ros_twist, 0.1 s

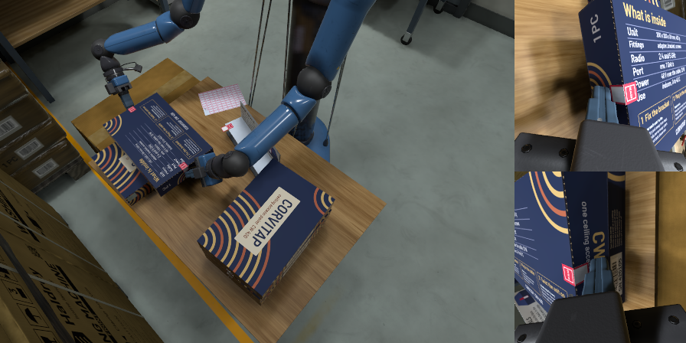R 490 -384 771, 30 62 -72, -1 -76 -65, 0. L 561 -28 770, 24 -72 -65, -47 -67 57, 0. Base. Camera 850 471 1694, -40 -31 -86, -59 80 -1

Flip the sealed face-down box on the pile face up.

right_twist: {linear: {x: 0.012, y: 0.048, z: 0.044}, angular: {x: 0.26, y: 0.21, z: 0.02}}
right_gripper: {position: 0.000}
left_twist: {linear: {x: 0.019, y: 0.041, z: 0.045}, angular: {x: -0.05, y: 0.23, z: -0.10}}
left_gripper: {position: 0.000}
cmd_vel: {linear: {x: 0.000, y: 0.000}, angular: {z: 0.00}}
